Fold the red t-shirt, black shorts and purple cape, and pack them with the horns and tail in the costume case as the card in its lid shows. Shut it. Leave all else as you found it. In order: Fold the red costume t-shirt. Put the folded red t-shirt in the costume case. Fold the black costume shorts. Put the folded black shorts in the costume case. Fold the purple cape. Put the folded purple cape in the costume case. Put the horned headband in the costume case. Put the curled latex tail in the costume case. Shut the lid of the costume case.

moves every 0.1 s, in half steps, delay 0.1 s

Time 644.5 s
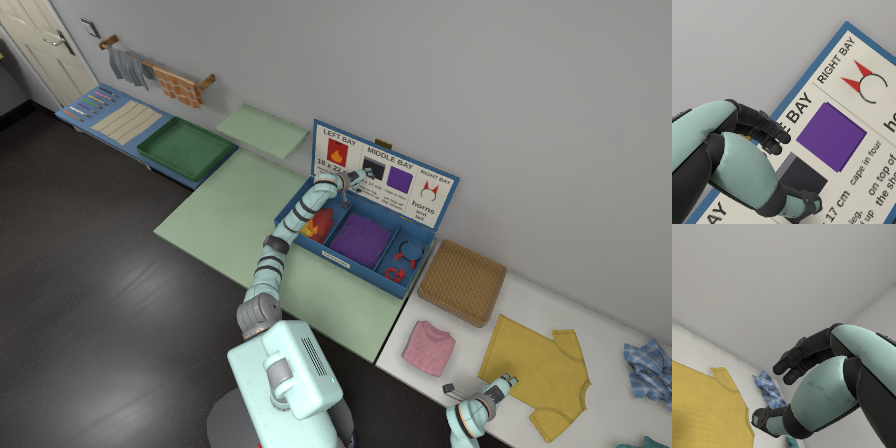C556 R615769296544587525575450543035t512516605i518563606m503563605e573780211 L531751463538586535433551446051t513492605i518427606m504429605e452777411

L504460532511474485500i500503500
L506462533513476485500i500499500
L507462535515476487500t500494499i500502499m500503499
L507464535515476487500t500499500i500503500m500501500
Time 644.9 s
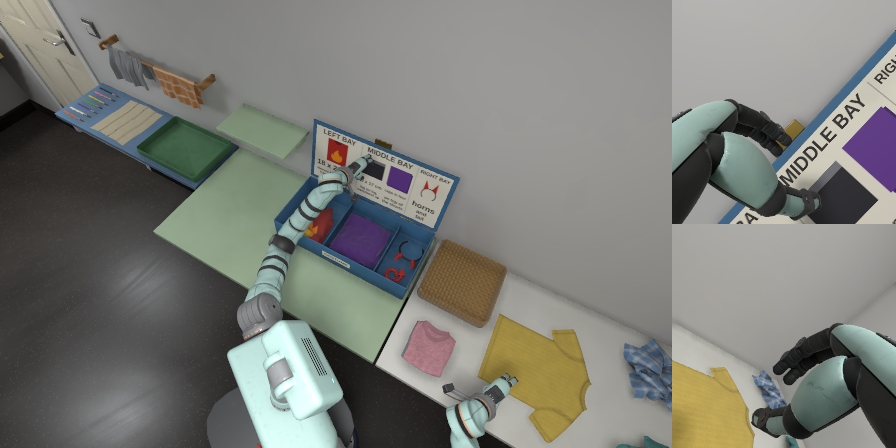C556 R615769296544587525575450543035t512516605i518563606m503563605e573780211 L533743471539578549450563440047t513490605i517429606m504431605e457776412

L506470527513480489500t500497500i500502500m500502500
L505478516511486493500t500502500i500502500m500500501
L503486508t500501500i500501500
hold
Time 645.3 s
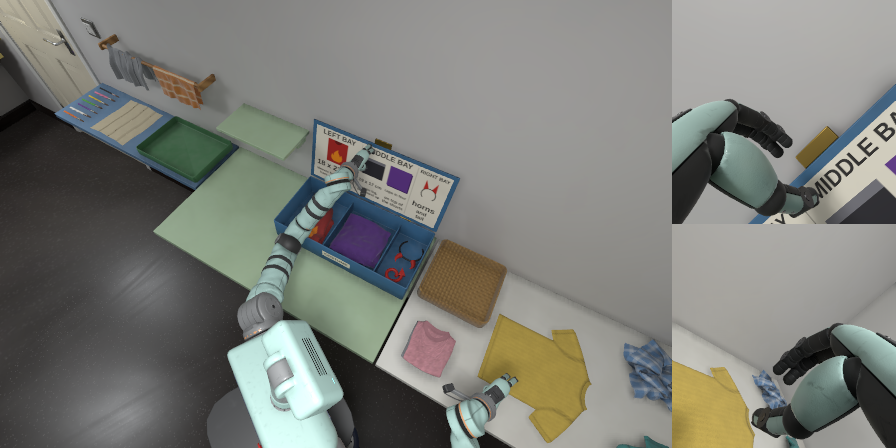C556 R615769296544587525575450543035t512516605i518563606m503563605e573780211 L534738477537571560463570440043t513488605i517432605m504433606e463774411

hold
Lm500500499
hold
hold
L498496496
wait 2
L504498504t500499500i500502500m500502500
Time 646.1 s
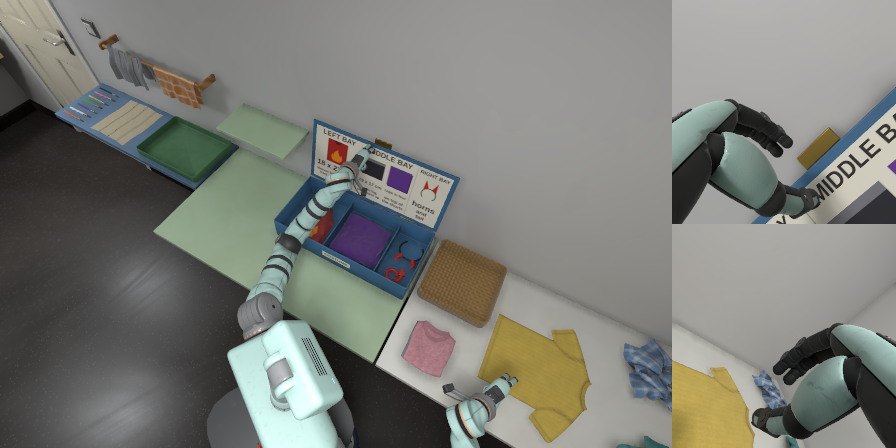C556 R615769296544587525575450543035t512516605i518563606m503563605e573780211 L535737477537571560463571440043t513489605i517433606m504432605e463774411

L509498513502498498500t500496500i500503500m500501500
L515498519t500498500m500502500
L520498526502500498500t500495500i500505500m500504500
L522498530502500498500t500496500m500504500
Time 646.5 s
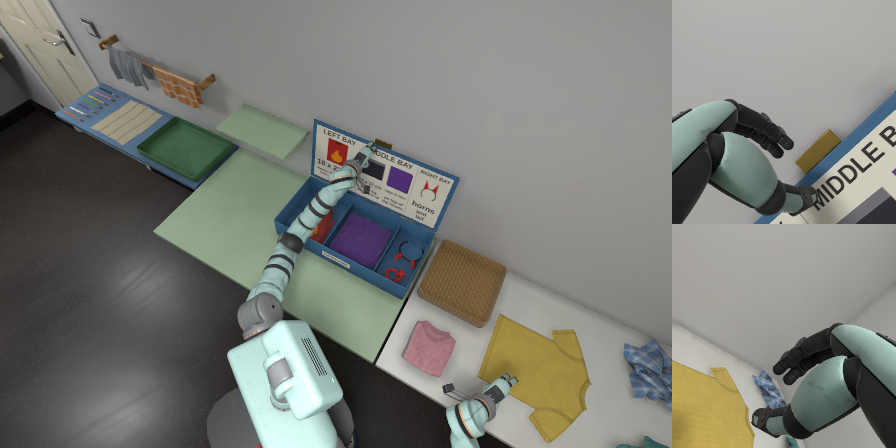C556 R615769296544587525575450543035t512516605i518563606m503563605e573780211 L537738481537570561464571440039t513486605i517435606m504434605e465773411

L520498530502500498500t500495500i500505500m500504500
L518498529504500498500t500499500i500501500
L518500529t500496499i500504499
L518500529502500498500t500498500i500502500m500501501
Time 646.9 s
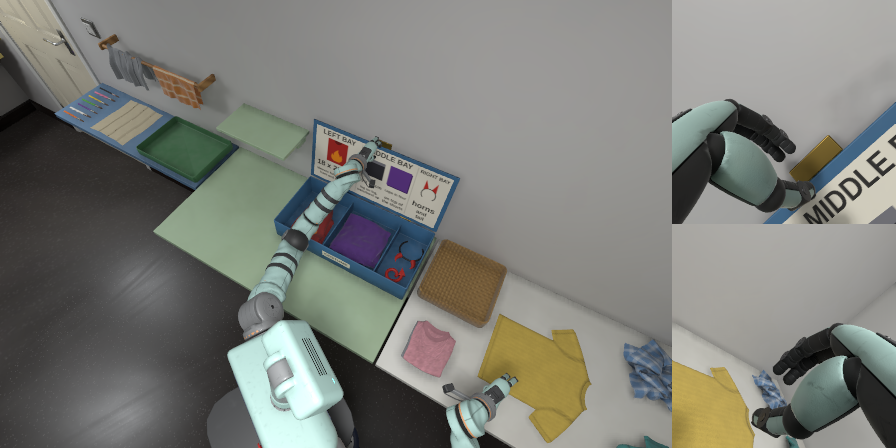C556 R615769296544587525575450543035t512516605i518563606m503563605e573780211 L543738490537568563465573441030t513482605i517440605m504439605e470768412

L518502529502500496500m499500500
L514502523t500495499i500504499m500502499
L509500515t499500500i500501500m500501500
L502500506502500500500t500496499i500503499m500502500
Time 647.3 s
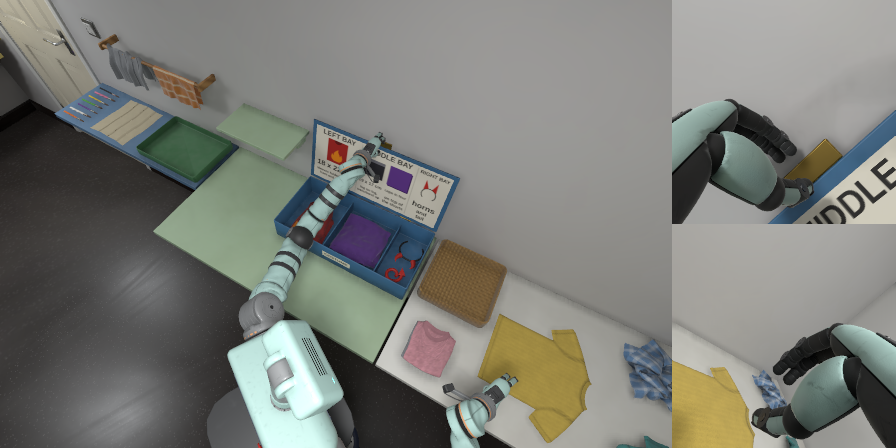C556 R615769296544587525575450543035t512516605i518563606m503563605e573780211 L546739495538567563466574442024t513478604i517444605m503440605e473765411

L498496498t500501501i500498501
Lm500502500
hold
Lt500501500
L500498500
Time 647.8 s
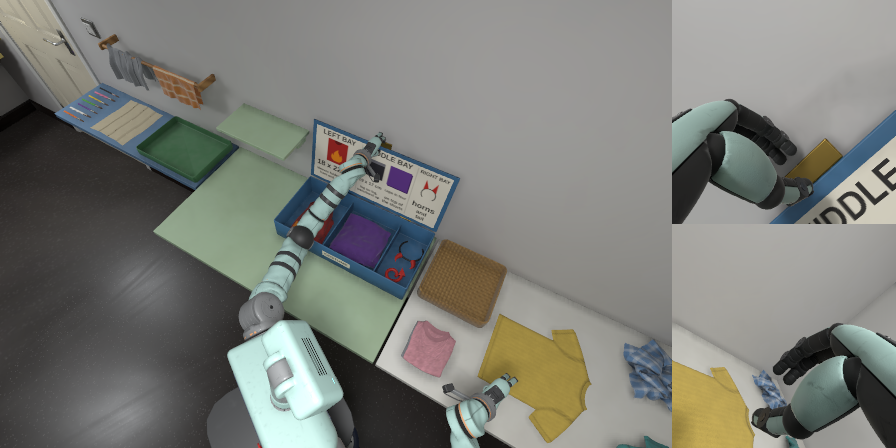C556 R615769296544587525575450543035t512516605i518563606m503563605e573780211 L546739496538567564466574443025t513479605i517442606m503442605e474764411

L502498502
L502498502
L502498502
L502498504
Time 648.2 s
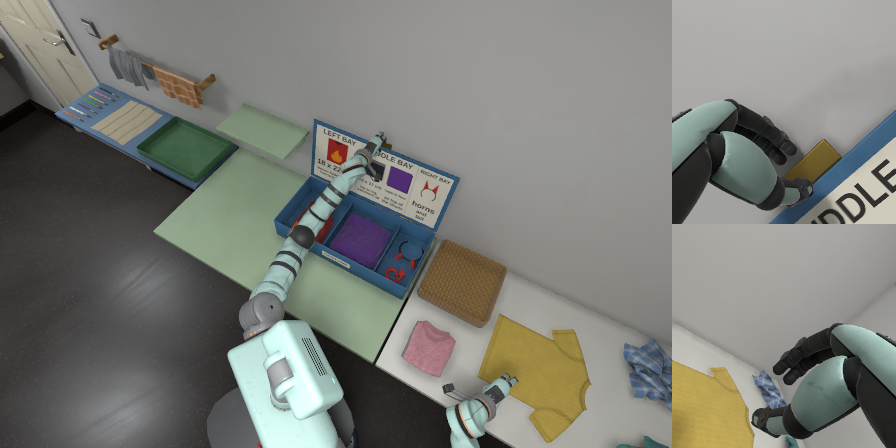C556 R615769296544587525575450543035t512516605i518563606m503563605e573780211 L547740497538567564466574443025t513479605i517442606m503442605e475763411

L502498504
L504498504
L504498502
L502498502
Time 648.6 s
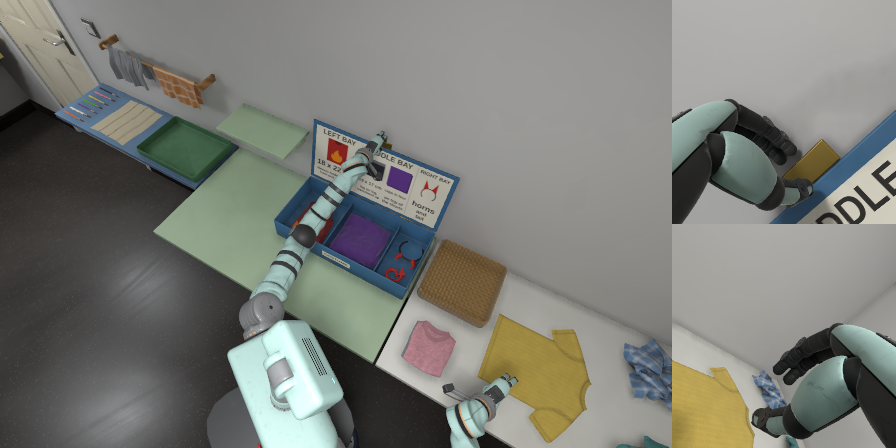C556 R615769296544587525575450543035t512516605i518563606m503563605e573780211 L548740498538567564466574443025t513480605i517442606m503442605e476762411

hold
L500500502m500498501
hold
L498498498m500497501
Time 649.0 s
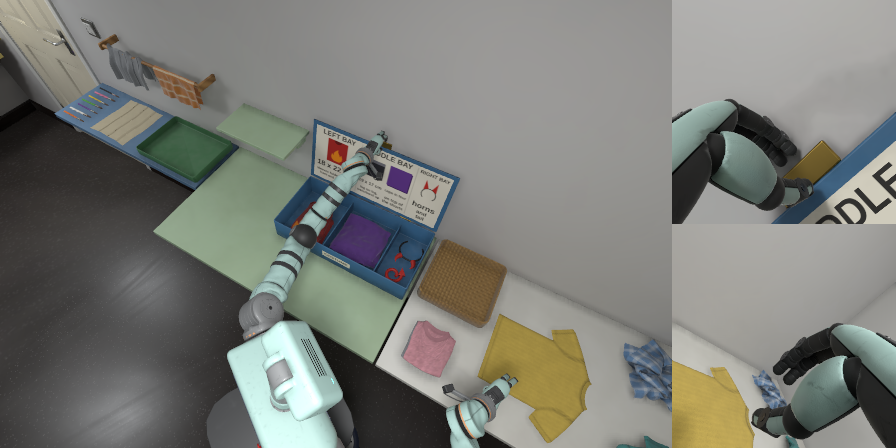C556 R615768296544587525575450543035t512516605i518563606m503563605e573780211 L548740499538566564466575443024t513479605i517442606m504444605e477761411

Lm500496501
L500498500
hold
Lm500496501
hold
Lm500495501
L498500500502500498500
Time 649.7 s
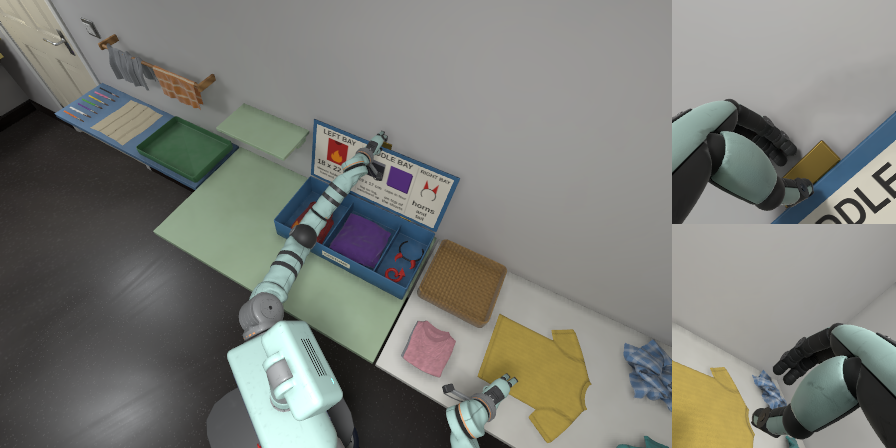C556 R615768296544587525575450543035t512516605i518563606m503563605e573780211 L548740498538567564466575443024t513479605i517442606m503443605e477761411

L498502500504502496500
L498504500508502495500m500495501
L498506500510500495500
L500508500510500495500
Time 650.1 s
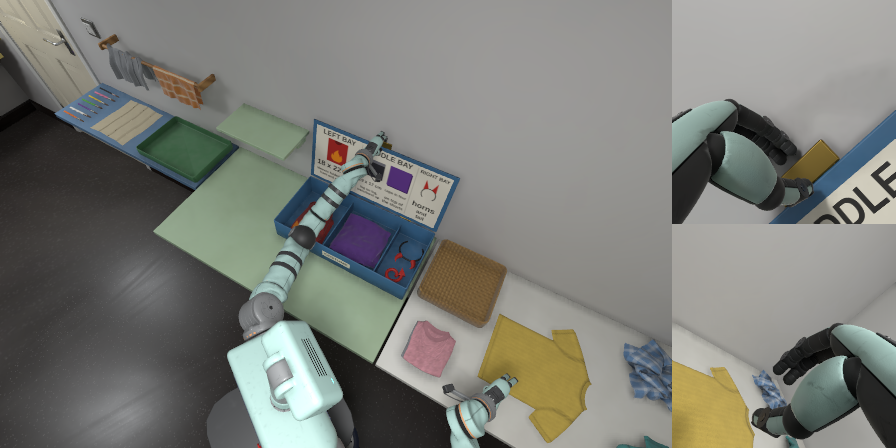C556 R615769296544587525575450543035t512516605i518563606m503563605e573780211 L548741498540563566468578446025t513479605i517442606m503441605e475764411

L500508500510500495500
L498506500508500495500m500499501
L498504500504502496500
L498500500502502498500m500500501
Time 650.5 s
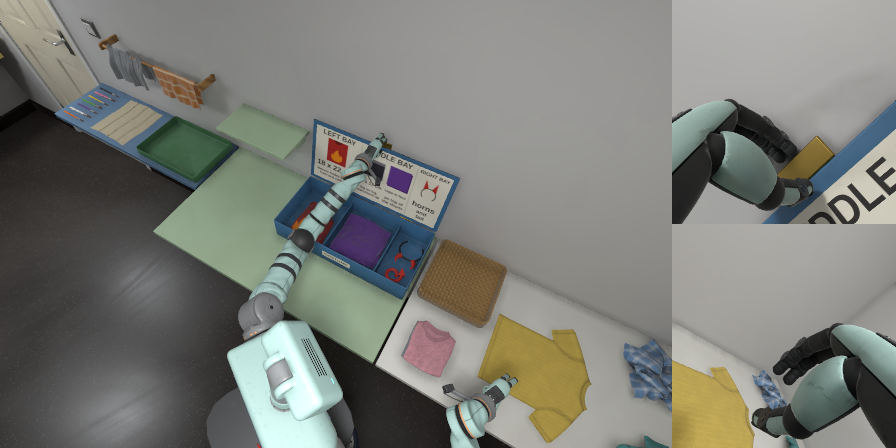C556 R615769296544587525575450543035t512516605i518563606m503563605e573780211 L549742499543556571471583452026t513479605i517442606m504439606e474768410

hold
Lm500501500
hold
hold
L498500498
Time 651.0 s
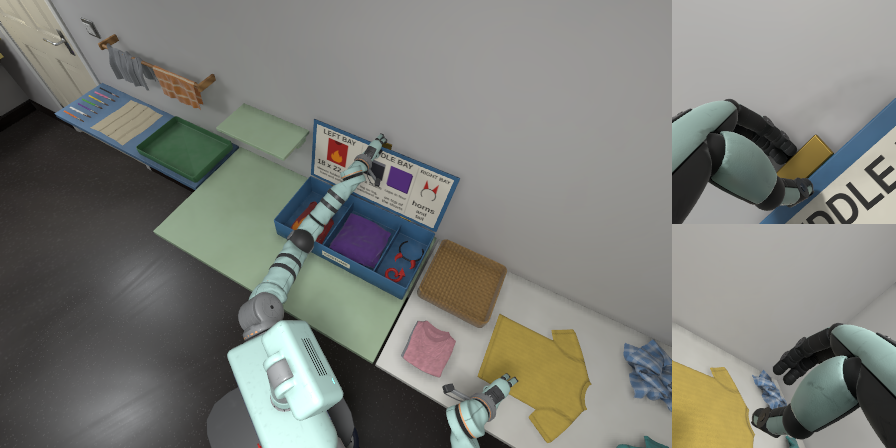C556 R615769296544587525575450543035t512516605i518563606m503563605e573780211 L549743499544555571471584453025t513479605i517442606m504441606e474768410

Lm500500499
L498500498i501500499
hold
L500500500m500501500
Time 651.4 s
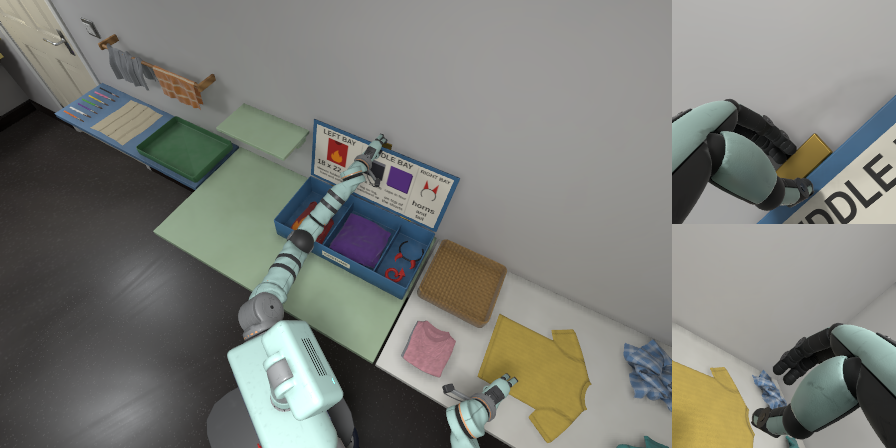C556 R615769296544587525575450543035t512516605i518563606m503563605e573780211 L549743499544555571471584453026t513479605i518441605m504440605e474769410

L500500500i500501500
L498500498m500502500
hold
Li500502500
Lm500503499
hold
L498498498498498500500m500504499
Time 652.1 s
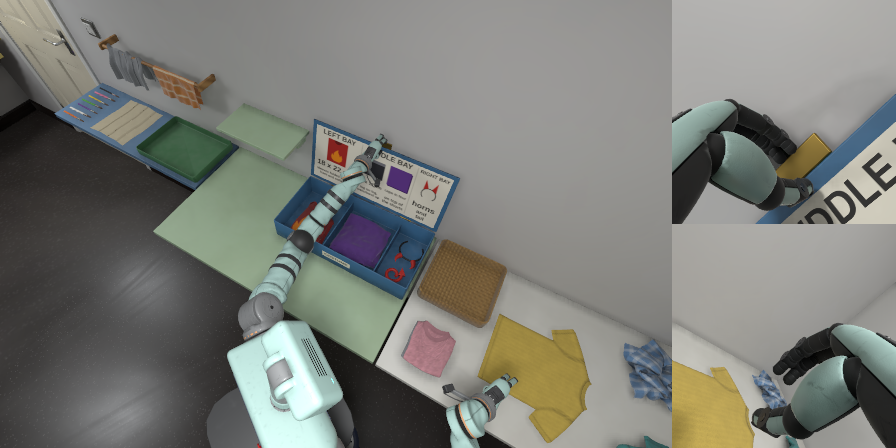C556 R615769296544587525575450543035t512516605i518563606m503563605e573780211 L549743499544555571471584453026t513479605i518441605m504440605e474769410

L496498496496498502500i499502500
L495498492494498504500
L493496489494500506500i499502500
L491494489494500506500m500506499
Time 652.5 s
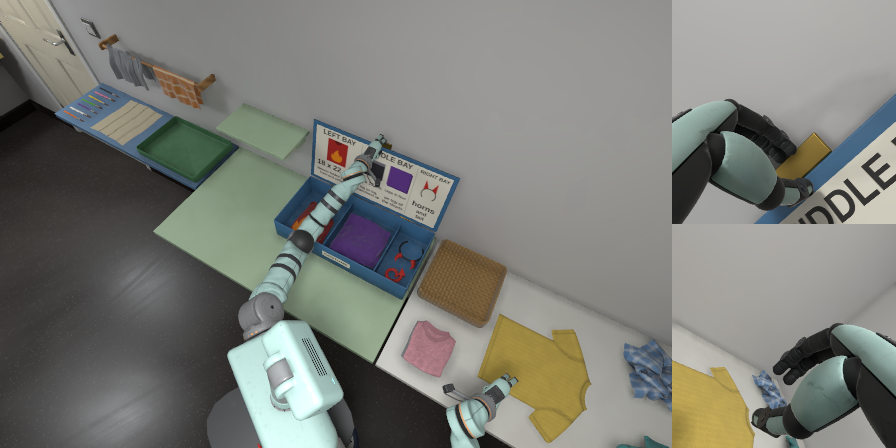C556 R615769296543587525575450543035t512516605i518563606m503563605e573780211 L548743497542558570470581450026t513479605i517442606m503439606e474769410

L491496489494500504500
L491498489492500503500
L493498491492500505500i501502499m500507498
L493498491492500505500
